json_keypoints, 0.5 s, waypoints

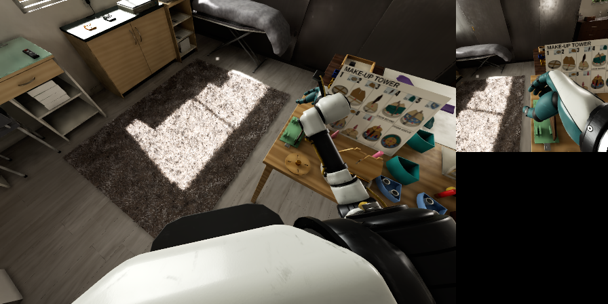R 532 -430 254, 65 24 -72, 44 -89 10, 36, tips 15 21 124, 21 72 125, 4 72 125, -13 73 122, -27 74 109. Base. Head -11 59. Camera 58 -19 721, 51 -10 -86, -19 -98 0
{"arm": {"points": [453.7, -459.5, 340.4, 519.6, -405.3, 251.6, 544.2, -455.2, 256.9], "thumb": [14.6, 21.2, 124.4], "index": [21.4, 71.9, 125.3], "middle": [3.7, 72.2, 125.2], "ring": [-12.8, 73.0, 121.9], "little": [-27.2, 74.4, 109.4]}, "base": [0.0, 0.0, 0.000], "head": [-0.195, 1.023]}

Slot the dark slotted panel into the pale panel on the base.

{"arm": {"points": [433.5, -430.2, 325.4, 510.4, -416.3, 230.2, 506.5, -471.9, 235.4], "thumb": [14.7, 21.0, 124.4], "middle": [3.8, 72.3, 125.2], "little": [-27.2, 74.6, 109.4]}}
